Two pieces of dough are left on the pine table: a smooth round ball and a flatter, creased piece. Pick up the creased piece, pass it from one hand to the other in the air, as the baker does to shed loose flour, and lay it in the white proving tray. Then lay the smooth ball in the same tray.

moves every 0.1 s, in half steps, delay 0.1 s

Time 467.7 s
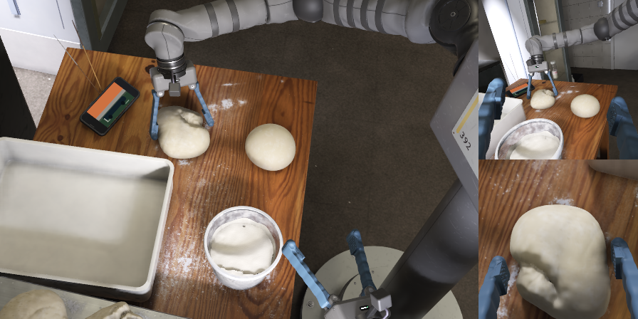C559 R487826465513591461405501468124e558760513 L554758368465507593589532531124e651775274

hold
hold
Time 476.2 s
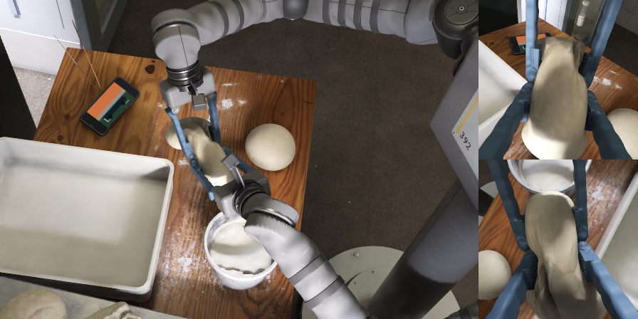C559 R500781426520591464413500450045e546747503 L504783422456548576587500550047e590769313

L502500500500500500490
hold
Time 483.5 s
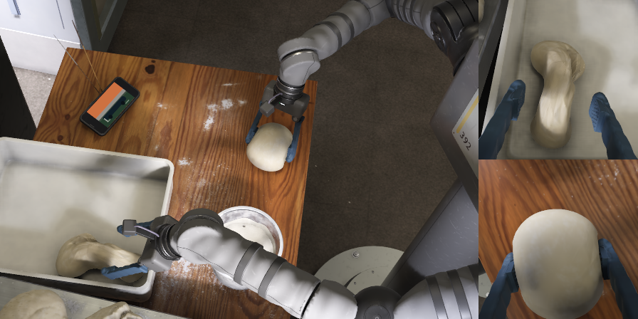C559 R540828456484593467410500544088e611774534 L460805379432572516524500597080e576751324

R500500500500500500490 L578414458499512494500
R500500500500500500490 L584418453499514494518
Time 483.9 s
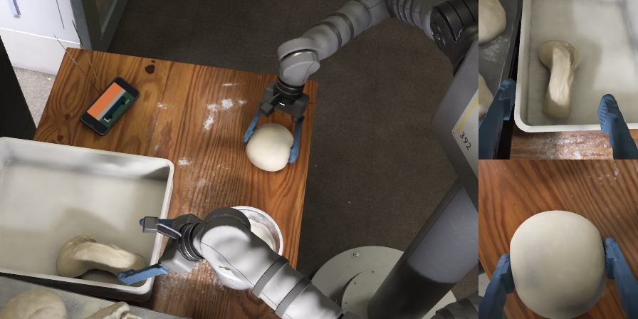C559 R540828456484593468410500544089e611774534 L473790372435573520529501596105e582744304

R500502500500500500490 L587424449499516494500
R500500500500500500490 L587424449499516492507
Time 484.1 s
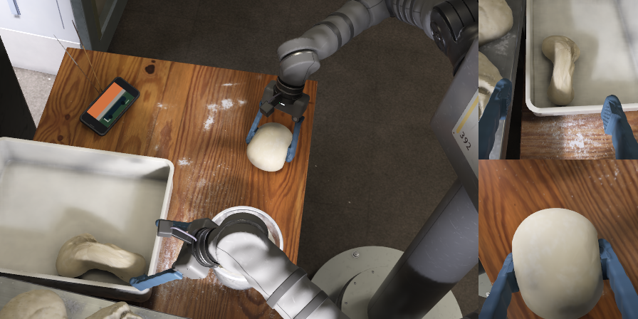C559 R540828456484593468410500544089e611774534 L481784367436574522533501594114e586741296

R500502500502500500490 L584428453497516492500
R500502500502500500492 L576432458497514494503
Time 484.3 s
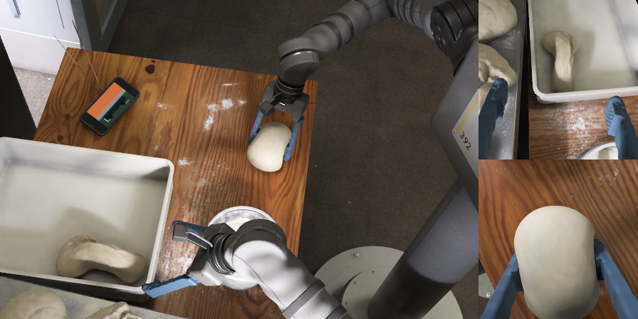C559 R540828456484593468410500544075e611773534 L488777363438575524537500593121e590737289

L559448468500510496500
R500502500500500500500 L540464476500508496500
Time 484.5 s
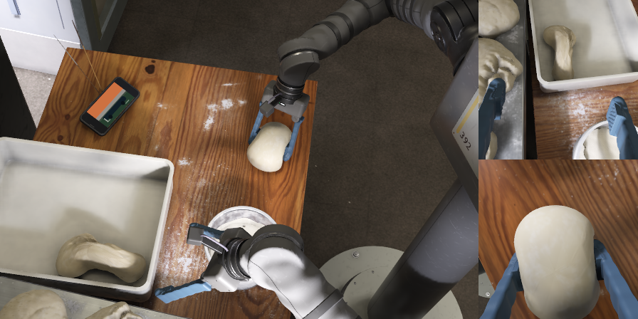C559 R540828456484593468410500544078e611773534 L495772359440576526541501591124e594734284

L521482488
L510490495
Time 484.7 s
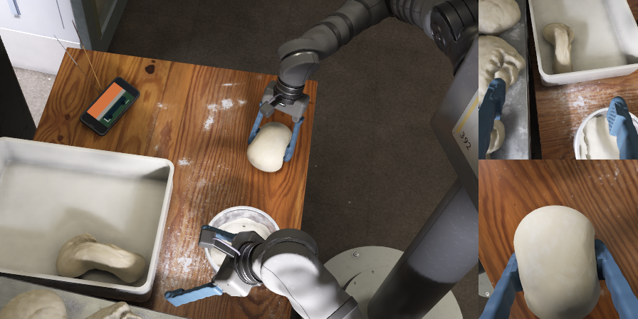C559 R540828456484593468410500544071e611773534 L498769357441576527542501591124e595733282

hold
R500502500500500500491
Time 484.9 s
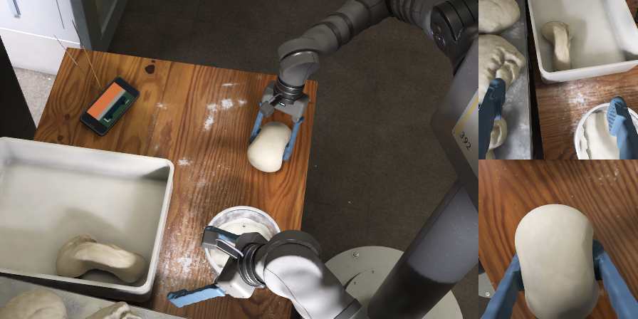C559 R540828456484593468410500544070e611773534 L499768357442577527543500590124e595732282

hold
R500500500
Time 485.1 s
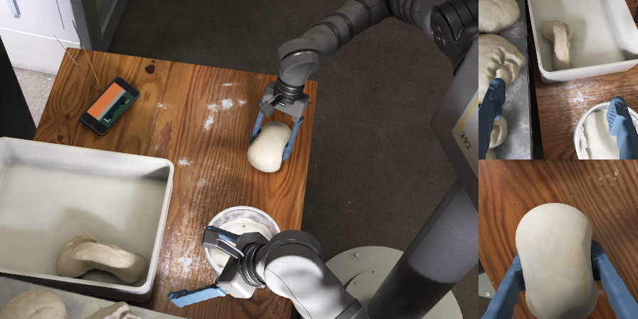C559 R540828456484593468410500544065e611773534 L499768357442577527543500590124e595732282

R500492500
R500476500
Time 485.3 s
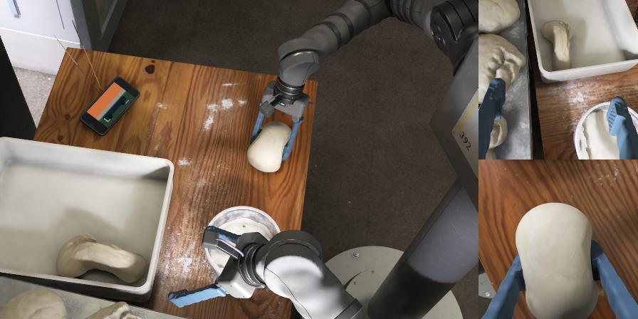C559 R540828456484593468410500544065e611773534 L499768357442577527543500590124e595732282

R496450498500500500508
R487420493e461474512
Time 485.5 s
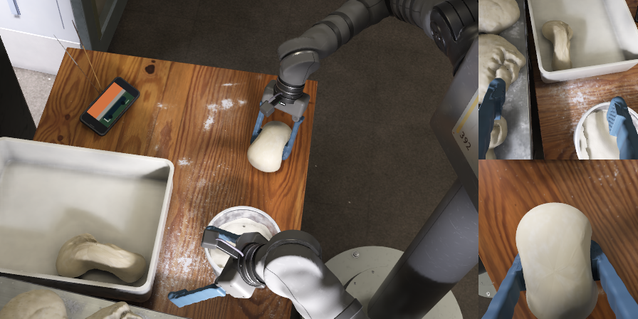C559 R540826456484593468410500544064e610772535 L499768357442577527543500590124e595732282

R473396487e434468507
R456388480
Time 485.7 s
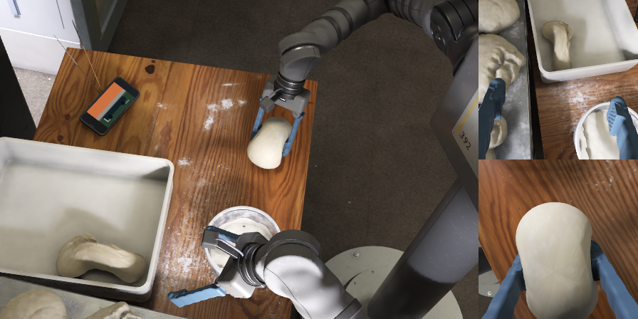C559 R539819455484593468410500544064e605770536 L499768357442577527543500590124e595732282

R445392473500500500490
R441402472500500500508
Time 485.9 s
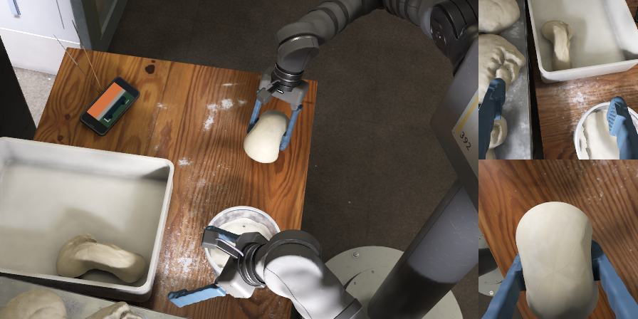C559 R535809453484593468410500544065e596766535 L499768357442577527543500590124e595732282

R449424477
R464448483
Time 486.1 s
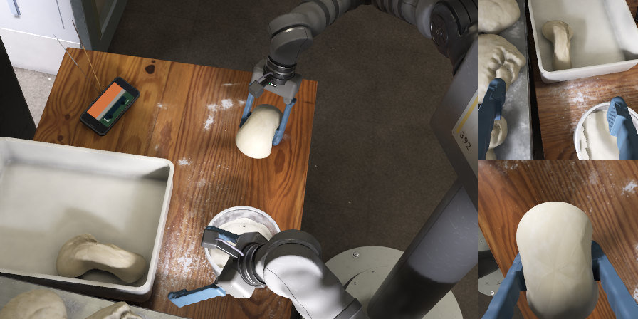C559 R530801451484594469410500544065e588763534 L499768357442577527543500590124e595732282

R481472490 L500500500
hold
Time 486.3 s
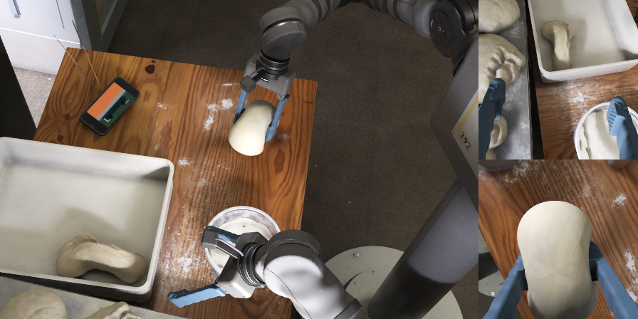C559 R527797449485594469410500544065e585762533 L499768357442577527543500590124e595732282

hold
hold
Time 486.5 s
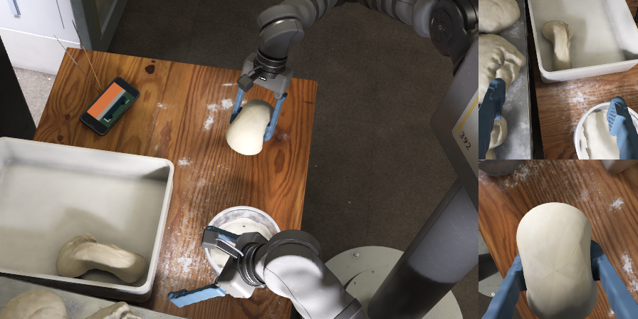C559 R527797449484594468410500544065e585762533 L499768357442577527543500590124e595732282

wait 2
R489494495
R475492486498500500500e478510482
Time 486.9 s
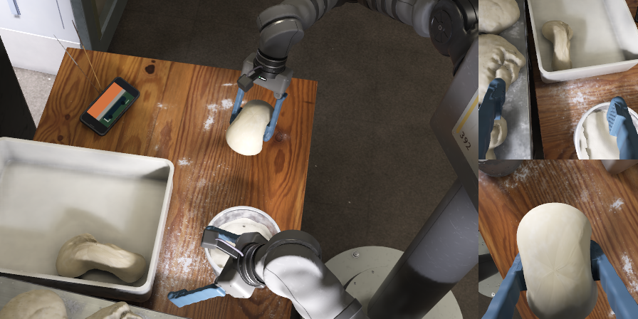C559 R527797449484593468410500544065e585762533 L499768357442577527543500590124e595732282

R447486473498502502500e454516462
R424482459496504502500
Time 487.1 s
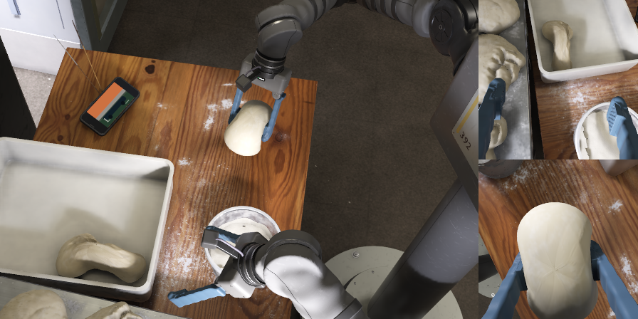C559 R524796448484593468410500544064e582763530 L499768357442577527543500590124e595732282

R400480448496506502500e413502438
R387480439496506502500e407492433
